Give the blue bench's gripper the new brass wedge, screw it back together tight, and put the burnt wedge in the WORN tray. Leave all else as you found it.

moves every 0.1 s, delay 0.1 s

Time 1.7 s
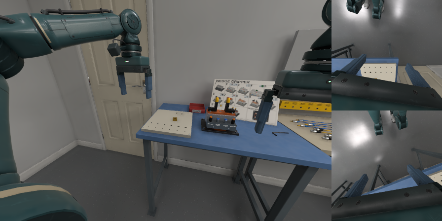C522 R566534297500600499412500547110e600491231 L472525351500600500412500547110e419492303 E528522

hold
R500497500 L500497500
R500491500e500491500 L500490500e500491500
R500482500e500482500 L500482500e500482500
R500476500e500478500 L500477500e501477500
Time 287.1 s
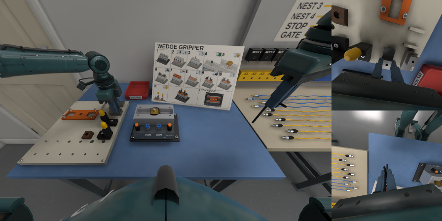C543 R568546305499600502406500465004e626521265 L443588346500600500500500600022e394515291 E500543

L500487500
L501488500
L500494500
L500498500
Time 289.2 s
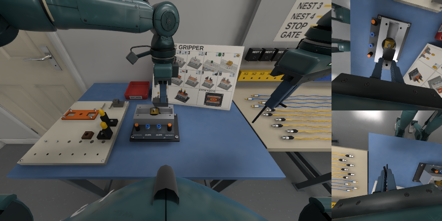C543 R568546305499600502406500465004e626521265 L500561329499600494501506600022e433497301 E500543

L505510498
L501508500
L499506500
L499506500
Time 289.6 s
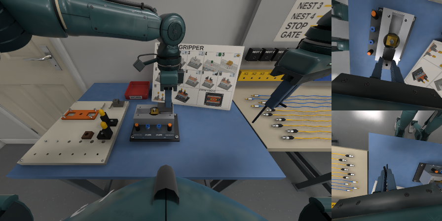C543 R568546305499600502406500465004e626521265 L502565328500600494502506600022e434499302 E500543

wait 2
L500499500
hold
L500500500
L500502500499499500500
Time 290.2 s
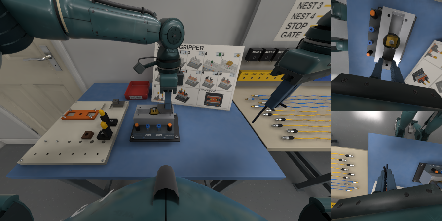C543 R568546305499600502406500465004e626521265 L502566328500600494502506600022e434500302 E500543

L500504500
L500504501
L500502502
hold
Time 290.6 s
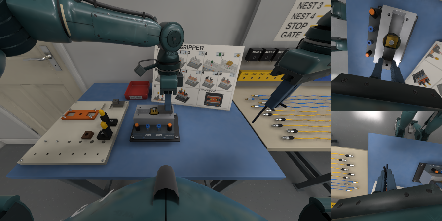C543 R568546305499600502406500465004e626521266 L502568329500600493501507600022e434501303 E500543

L499500502
L499501500502500500500
L500502500505500500500
L500502499505500500500
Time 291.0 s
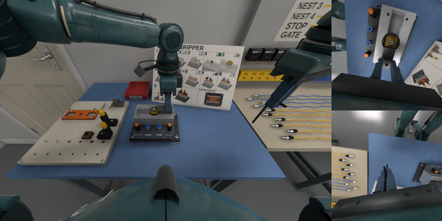C543 R568546305499600502406500465004e626521265 L502569329500600496501504600022e433500302 E500543

L500501499504500500500
hold
L500500499
hold
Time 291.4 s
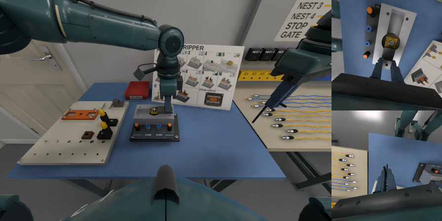C543 R568546305499600502406500465004e626521265 L502569328500600500501500600022e433500302 E500543

hold
L500502500
L501505500e503499500
L501507500
L501506500
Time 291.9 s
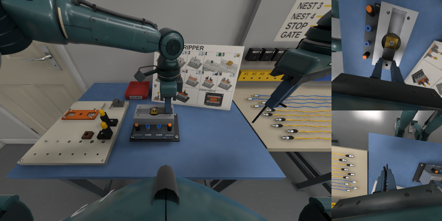C543 R568546305499600502406500465004e626521265 L502572328500600499501501600022e433500302 E500543

hold
hold
hold
L499501500500500500510
hold
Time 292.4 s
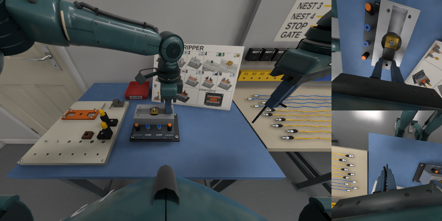C543 R568546305499600502406500465004e626521265 L502572328500600500501500600022e433500302 E500543

hold
hold
L500494499
L500484499
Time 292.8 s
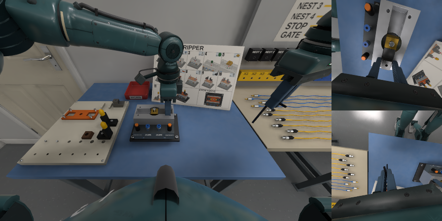C543 R568546305499600502406500465004e626521265 L502572328500600500501500600032e433500302 E500543

L495479503500500500503
L486481507
L471487515e480496494
L455493523e469501493
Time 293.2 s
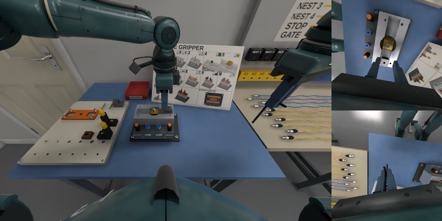C543 R568546305499600502406500465004e626521265 L495564332500600500501500600035e428498300 E500543

L445499527e463507493
L441503528e464511493
L441506529e467512493
L441509529e471514494
